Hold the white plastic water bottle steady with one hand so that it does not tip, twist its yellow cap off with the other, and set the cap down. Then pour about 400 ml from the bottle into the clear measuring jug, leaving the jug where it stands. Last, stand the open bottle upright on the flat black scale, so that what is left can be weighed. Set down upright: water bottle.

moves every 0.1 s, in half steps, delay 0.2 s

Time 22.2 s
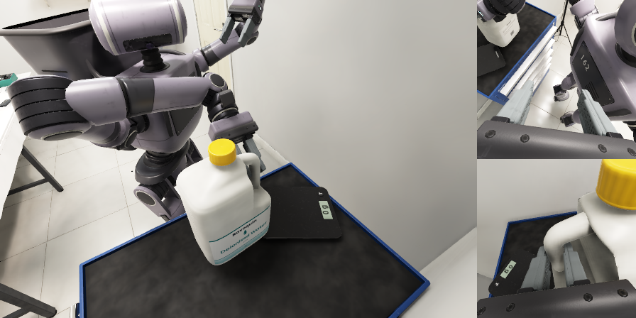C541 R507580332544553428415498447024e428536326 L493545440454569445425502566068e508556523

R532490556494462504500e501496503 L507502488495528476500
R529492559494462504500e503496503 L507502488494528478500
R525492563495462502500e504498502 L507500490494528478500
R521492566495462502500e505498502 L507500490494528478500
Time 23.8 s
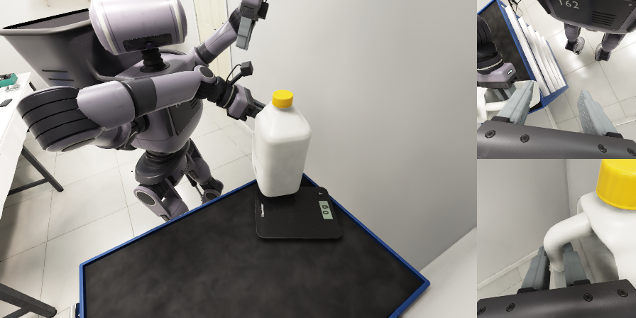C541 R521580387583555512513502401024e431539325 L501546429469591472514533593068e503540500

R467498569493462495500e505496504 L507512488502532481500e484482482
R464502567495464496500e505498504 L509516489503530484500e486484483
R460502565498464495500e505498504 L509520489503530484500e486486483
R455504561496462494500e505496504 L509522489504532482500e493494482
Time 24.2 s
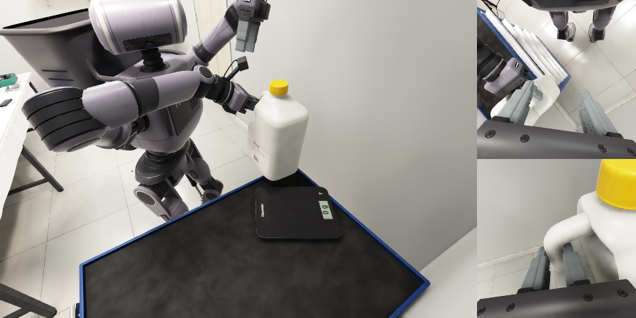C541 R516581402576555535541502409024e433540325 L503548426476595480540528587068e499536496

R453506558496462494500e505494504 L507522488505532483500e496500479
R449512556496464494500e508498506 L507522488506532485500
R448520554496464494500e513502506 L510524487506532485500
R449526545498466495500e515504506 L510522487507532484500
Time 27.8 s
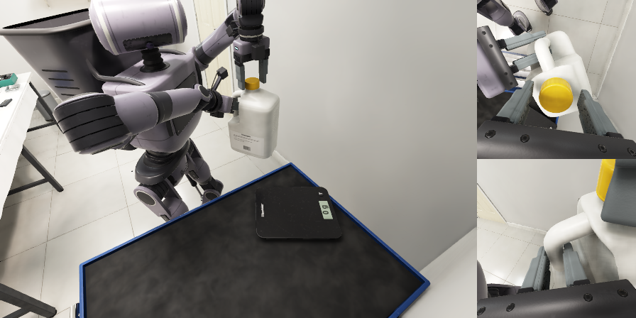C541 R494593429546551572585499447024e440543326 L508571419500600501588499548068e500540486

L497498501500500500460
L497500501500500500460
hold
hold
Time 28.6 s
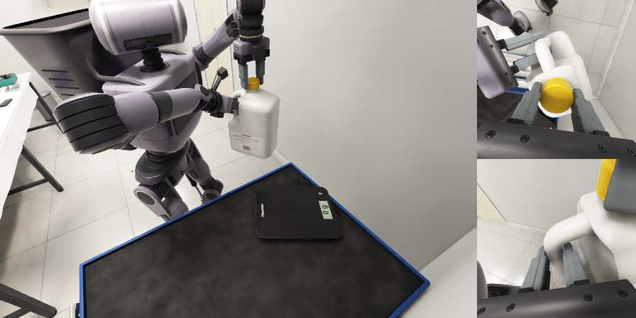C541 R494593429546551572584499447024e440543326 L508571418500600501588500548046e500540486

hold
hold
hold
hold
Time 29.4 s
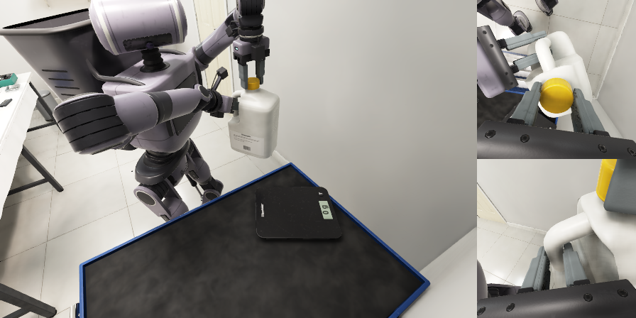C541 R494593429546551573585499448024e440542327 L508571419500600503583498555046e500539486

R502488496500502491500 L498496495492390499500
L498496495492392499500
L497496497494396499500e483478508
L496496498498398499500
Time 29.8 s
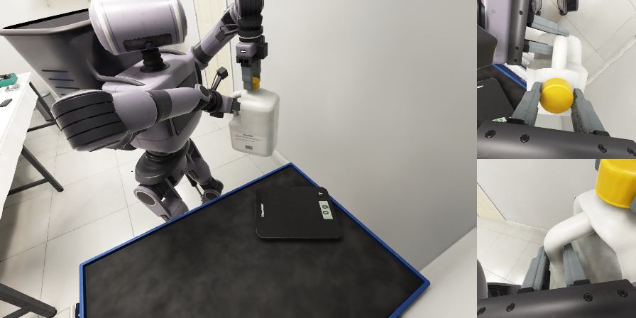C541 R494593429546552572584498447024e440542327 L508571419501600503538497592046e497536486

L496496500499396497500
L498498499499398497500
L498498499498398499500e479478502
L497498501498398499500
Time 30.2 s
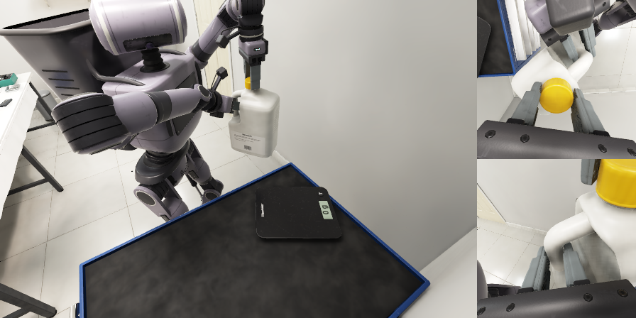C541 R494593429547551572585498447024e440543326 L508571419501600502463498593046e494532487

L496496500499398497500
L496496498499398497500
L498496499498398499500e474480495
L497496501498398499500
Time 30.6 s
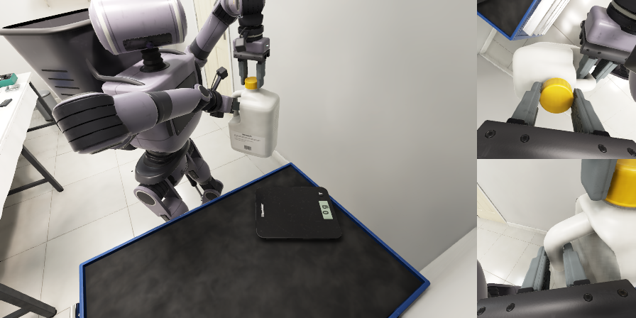C541 R494593429547551572585498447024e440543326 L508571419501600502406500534046e488526487

L496496500498398499500
L496496500498398499500
L496496498498398499500e472484490
R501492498 L496496500498398499500
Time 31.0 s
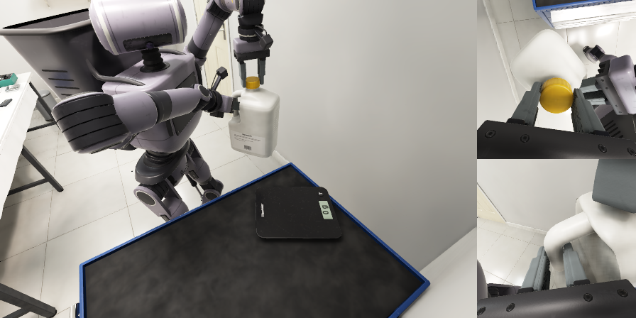C541 R494593429547551572585498447024e440543326 L508571419501600502408501460046e483523486

L496496500498398499500e484492493
L496496500500396500500e497498497
L498496499500398500500e503500499
L496498498498398499500e503500499
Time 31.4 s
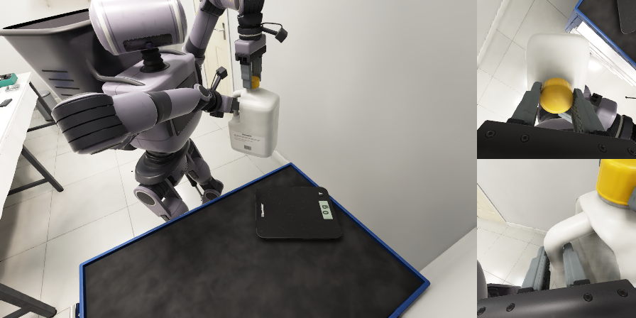C541 R494593429547551572585498447024e440543326 L508571419501600502453502412046e479520484

L496498500497398501500e502502501
L496496500497398501500e502502501
L496496500498398499500e502502501
L496496498498400499500e506502501
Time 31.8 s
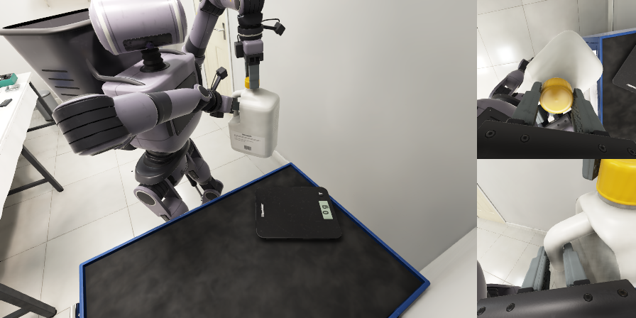C541 R494593429547551572585498447024e440543326 L508571419501600502535501406046e479520484

L496498498500414500500
L497498501500434500500e501500498
L497496501500464500500
L497494501500488500500e511506505
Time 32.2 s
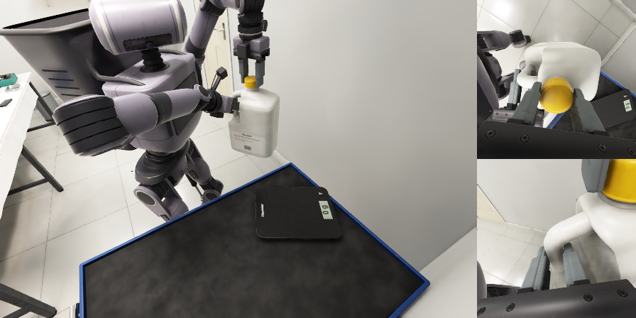C541 R494593429547551572584498446024e440544326 L508570418501600502586500449046e478520484

L497490501
L498486499
L498486499
L497490501
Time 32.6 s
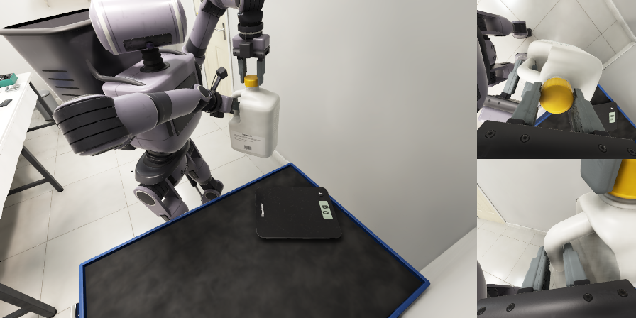C541 R494593429547551572585498447024e440544326 L508569419501600502591500458046e480521484

hold
hold
hold
L498488499
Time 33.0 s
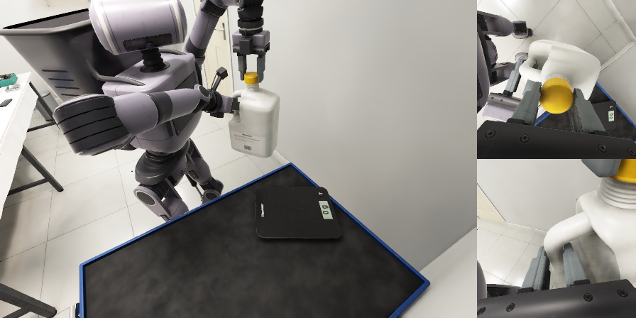C541 R494593429547551572585498447024e440544326 L508567419500600502591500458046e480521484

L498478499
L497474501
L497476503
L499482508
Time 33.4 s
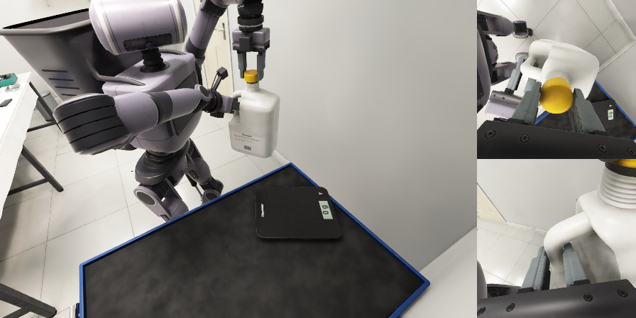C541 R494593429546551572585499447024e440543326 L508565418500600501591500458046e479521483

R500488496 L501488518
R500482489499502493500 L503488534
R500474480497506492500 L502486545
R503460460495514491500 L502486545500504500500
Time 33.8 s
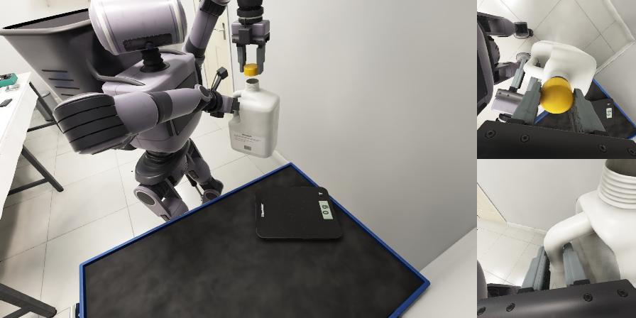C541 R494593429546551572585499447024e439542327 L508561421500600502591500458046e479520486

R504448441497522492500 L503490538500508500500
R507444420498530490500 L505500524499516497500
R506448407498534490500 L508510508498524495500
R508460397497536492500 L510518493498530495500
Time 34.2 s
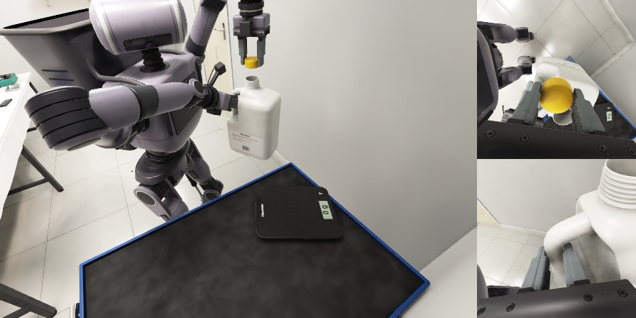C541 R495587422553553566579498439024e431540324 L509559429500600501589500455046e479518493

R510472393499536493500 L511524485498534495500
R511482391499536493500 L511526481498536495500
R513486392499538493500 L509526480498538495500
R513490392497538492500 L509528480498538495500
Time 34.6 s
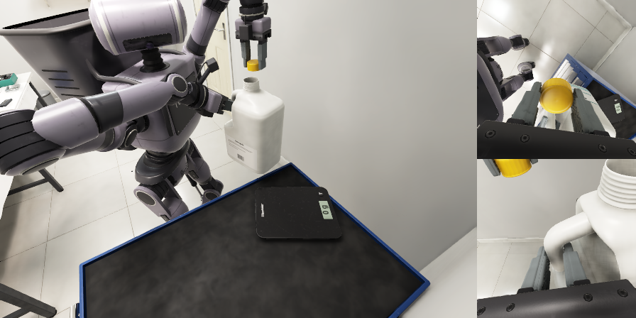C541 R496580401568553550560497420024e414546317 L511562429504600499578496437046e481519495

R513492392496538494500 L512530479496536494500
R514490395498536495500 L512530477496536494500
R515488397500536496500 L510530476496536494500
R514482404502536495500 L509532474498536495500e512512488
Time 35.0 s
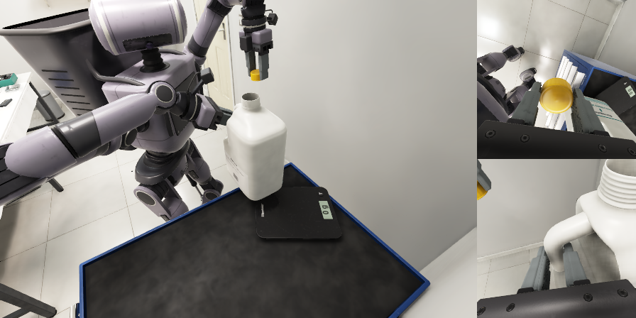C541 R499579375581553527533498406024e402559311 L514569423508600495555492417046e486523494

R512476413508534497500 L512532473498536495500
R511468426514530498500 L512532473497536492500
R512464438518526499500 L511532470495536491500
R513464447521524498500 L511534470497536492500
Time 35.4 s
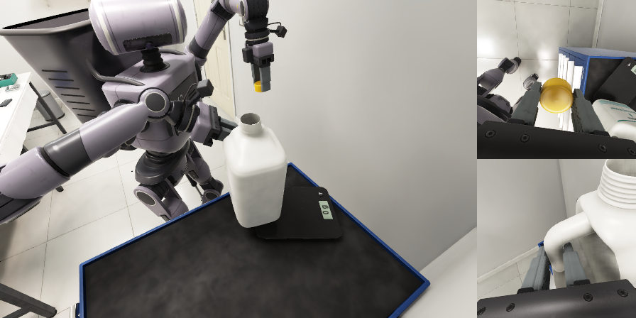C541 R502576356585552511508507401024e398565310 L516576417510599491530489405046e489526491

R511464450521524496500 L512534468497534492500
R513466451524522495500 L511534465497534492500
R514468449523522497500 L509536465497536492500
R515472446522522494500 L511536465495536491500
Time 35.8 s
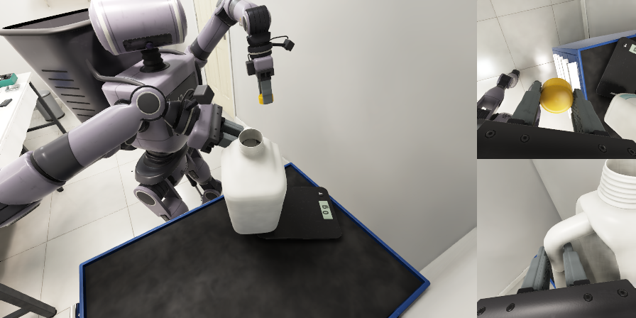C541 R505571345585552506492524403024e397566310 L519583411513598487507486401046e492530488

R516476444522524494500 L511538465495536491500
R517476442525524493500 L512538464498536490500
R517478442525522493500 L512536464498536490500
R516478439526522492500 L512536464496534489500
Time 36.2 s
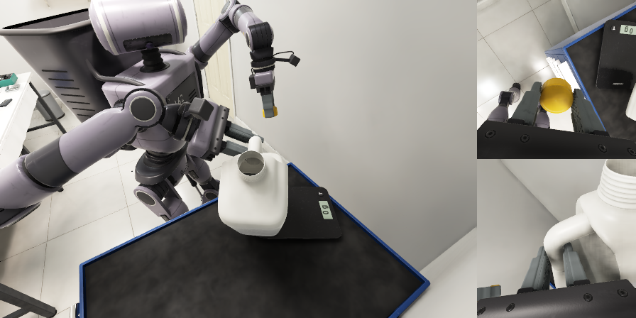C541 R508567334587549502477544413024e397566309 L521591403514597480479484404046e496535484

R517480437525522489500e505508498 L512538464496534489500
R516484435525522487500e505510498 L512538464497534488500
R515484430526524485500e503506499 L512538462497536488500
R512482429526524485500e503504499 L512538464497534488500
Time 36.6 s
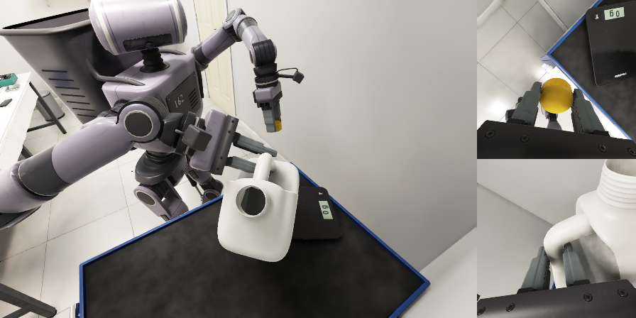C541 R513564320589546498467561428024e398567309 L524599395516595475454485413046e499542479

R511480431527522483500e507502499 L511538465495534487500
R510480428525522483500e507502499 L513538466495534487500
R508478427524522480500e507500499 L513538466497534488500
R507474431521520481500e509496500 L513538466498534486500
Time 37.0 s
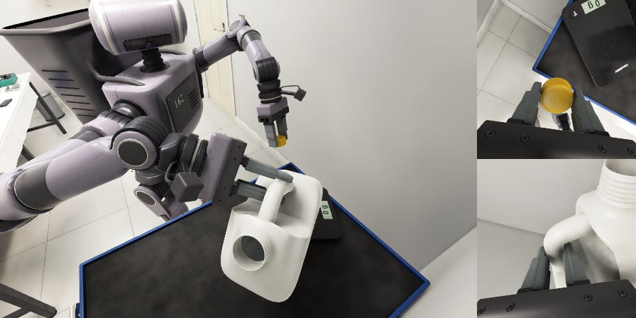C541 R516563304592538490463577449024e398568309 L527607386517593468432488428046e502549475

R505474443521516483500e509496500 L512536468497532483500
R502476461515512487500e509494500 L510532472496530485500
R499478478509508489500e504494500 L510528478497526488500
Re504498500 L505520485499518493500
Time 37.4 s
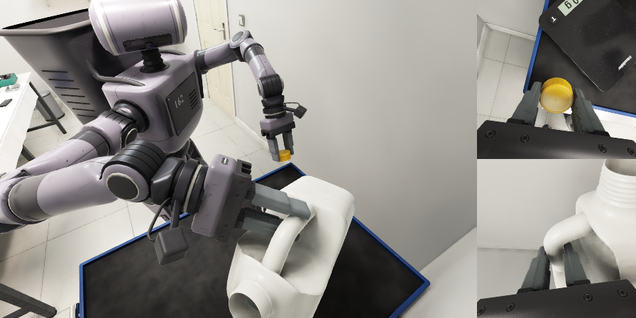C541 R519560288594530482465589469024e400567309 L530617378518590461413496450046e503558469

R497488501 L502510490498510495500
R498488504504498495500 L501502498499506497500
R498488504
L499498502
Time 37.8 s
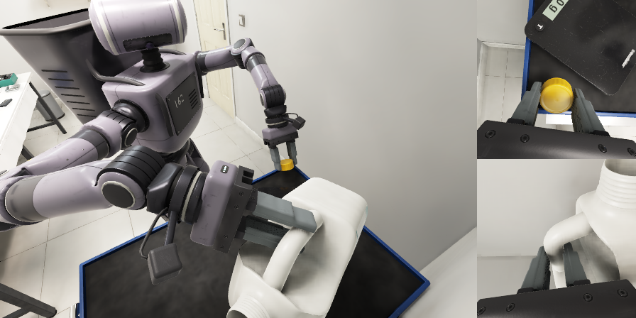C541 R519559285594529480466590472024e400567309 L531621374518589458408500460046e504562468

R497490503502502495500
hold
R498488505
R498488505503498493500
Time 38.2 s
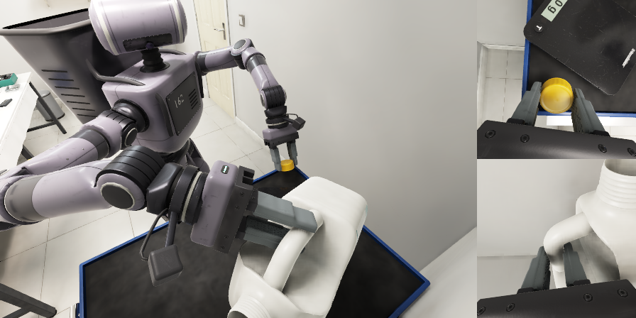C541 R519559285594530480466590473024e400566309 L532621374518589458408500462046e504562467

hold
R497488501502500495500
hold
hold
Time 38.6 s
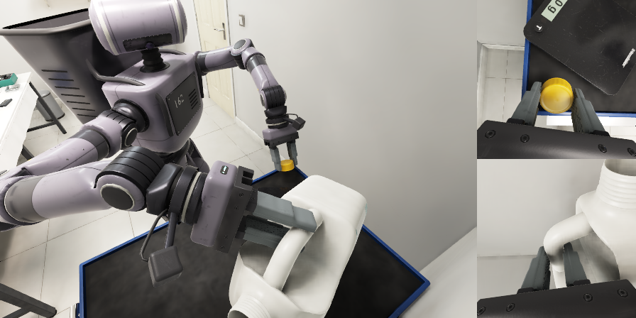C541 R519559286594529481467591474024e400567309 L532621374518589458408500461046e504562467

hold
R496488505
R497484507 L498496504
hold
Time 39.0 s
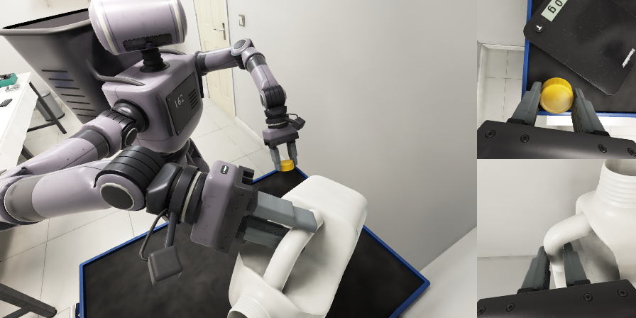C541 R519559286594529481466590474024e400566309 L532621374518589458408500461046e504562467

R498484505
hold
hold
L497508501
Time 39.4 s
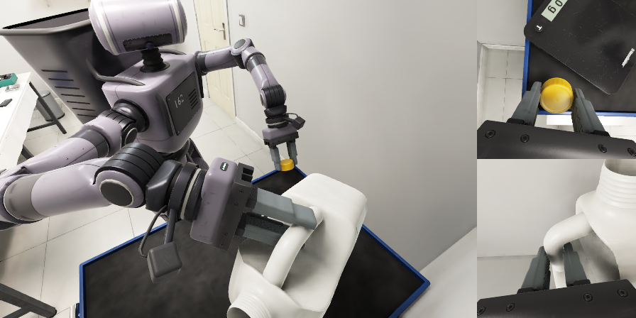C541 R519558286594529481466590474024e400566309 L532621375518589458408500461046e504562468

L498518499
L495530496
L493536495500500500510
L495532496
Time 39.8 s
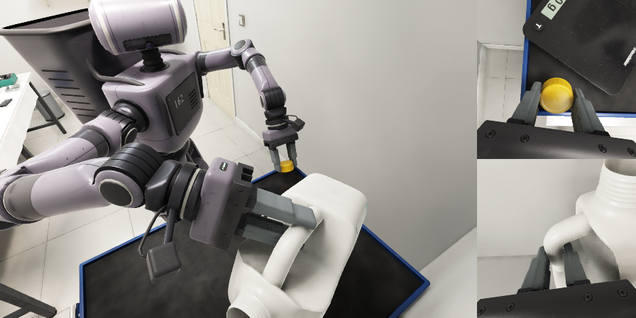C541 R519558286594529481466590474024e400566309 L532623374518589458408500461046e504564467

L498524499
L497516501
L497510501
L500506500498500499491
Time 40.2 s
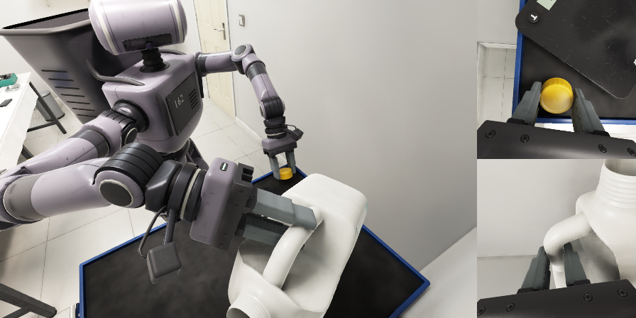C541 R519558286594529481466590474024e400566309 L531630373518589458408500461046e504566465

L502504496
L502504496
L501504494
L501504492
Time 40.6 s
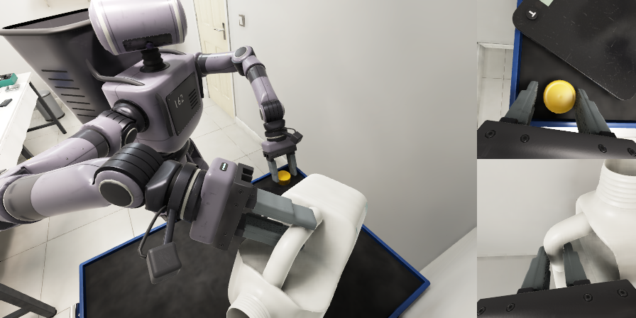C541 R519558286594529481466590474024e400566309 L531631373518589457408500461056e504568465

L501502492500500500511
L502500496
hold
L500500500
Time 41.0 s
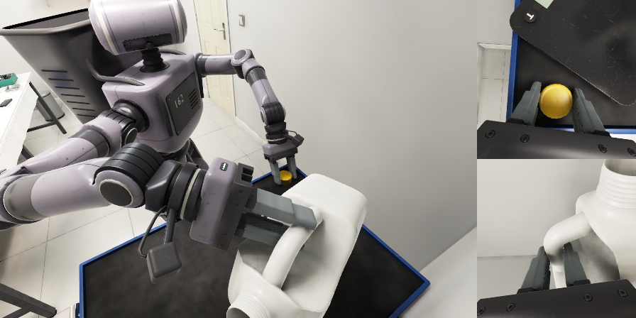C541 R519558286594529481466590474024e400566309 L532633371518589457408500461047e503570463

hold
hold
hold
hold
